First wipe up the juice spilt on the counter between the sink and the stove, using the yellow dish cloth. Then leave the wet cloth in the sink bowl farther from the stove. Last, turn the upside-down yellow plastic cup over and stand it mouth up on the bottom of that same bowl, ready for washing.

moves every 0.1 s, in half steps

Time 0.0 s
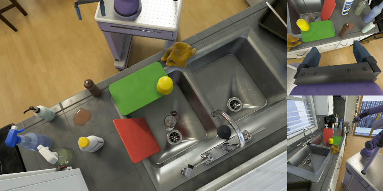C574 R435708394510564424409475467094e470657527

R501498502
R514506502500498500500
R534518500502494499500
R559532499503490498500
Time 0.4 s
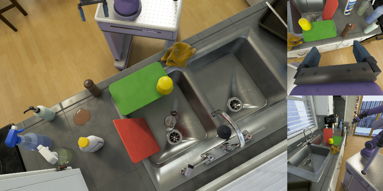C574 R440711394513565425410476464094e470657527

R580546498504486495500
R595554498504484495500
R599558497505482496500
R600558498506482495500
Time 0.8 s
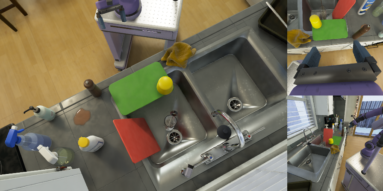C574 R460724394523567429414480453094e466657526

R600556498505482494500
R600556498505482494500
R600558498505482494500
R599558497504482495500
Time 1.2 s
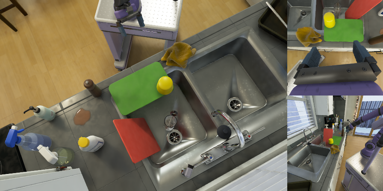C574 R482736393535568436420485441094e461654519

R599556497505482496500
R598556498506482495500
R599556500505482494500
R600556498504482495500
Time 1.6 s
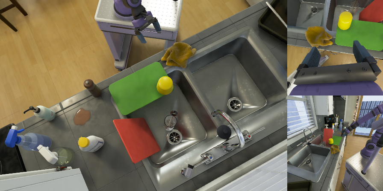C574 R503749393545570444429491431094e458651502

R600556498504480495500
R598556498505482494500
R599556497505482494500
R598556498504482495500
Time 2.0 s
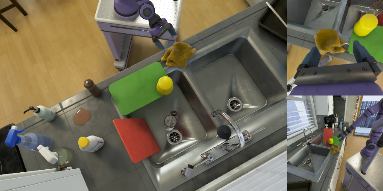C574 R524762392554570454438496421094e463651482

R595556498504482495500
R579544499504486495500
R562534500504490495500
R534518500500494497500
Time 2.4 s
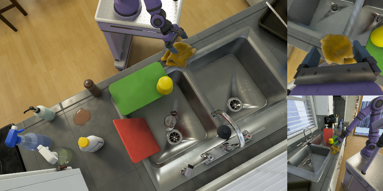C574 R539771392560570461446500416094e472654464

R514506502
hold
hold
hold
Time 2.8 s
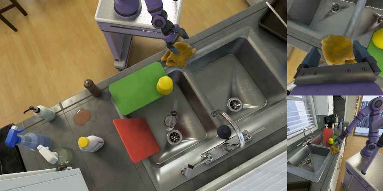C574 R540771392561569461447500415094e473654463

hold
hold
R500496503
hold
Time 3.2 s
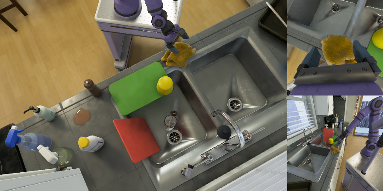C574 R540771392561569461447500416094e473654463

hold
R500502503
R500516503
R502536503499500498500
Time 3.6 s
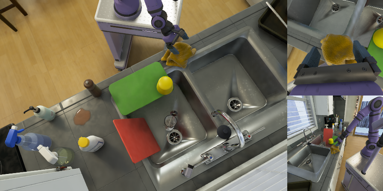C574 R540774392561569461447500416094e473655462

R507558502498498497500
R511572502498498497500
R513572498
R515564497499500498500
